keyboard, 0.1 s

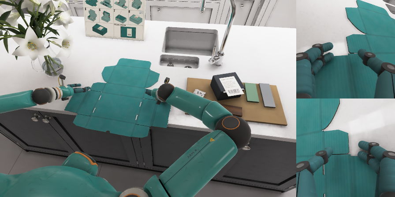R 7 793 611, -16 82 56, 92 32 -22, 50, tips 0 -34 146, 12 33 147, -12 32 146. L -387 791 682, 48 57 67, 88 -29 -38, 49, tips 0 34 145, 12 -32 146, -12 -32 147. Base. Camera 824, -4 80 60, 100 5 0

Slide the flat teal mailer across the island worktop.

R> a1 s1 q1 L> a3 s8 q1 z2
